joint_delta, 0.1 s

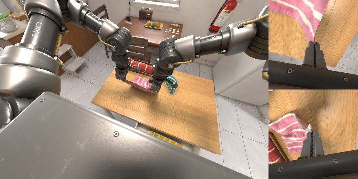R joints 109 -6 -116 104 -59 7 108, 452 21 1034, 9 2 -100, -100 0 -9, 2. L joints 111 28 -125 125 -64 -3 -88, 451 235 1034, 9 7 -99, -100 0 -9, 2. Torso joints 838. Base. Camera 115 26 1520, 50 20 -84, 37 -93 0

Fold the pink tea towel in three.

R469481493533497458544499 L461500490540507448535498 B500500500
